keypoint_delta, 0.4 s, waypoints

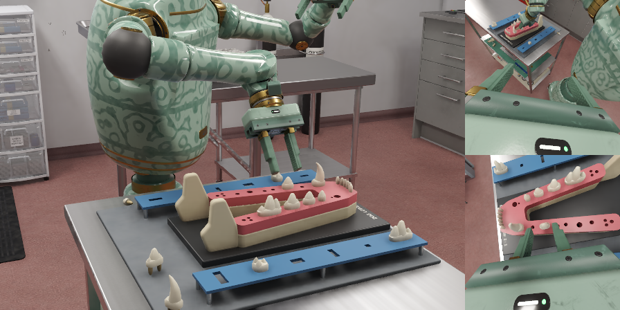R 106 425 1178, 25 79 -56, -91 1 -40, 38. L 229 189 1705, -42 54 -73, -84 8 54, 110. Base. Camera 531, 0 32 95, 100 -1 0

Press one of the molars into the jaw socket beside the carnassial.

R488529613500502500499502501 L500500500 B500500500
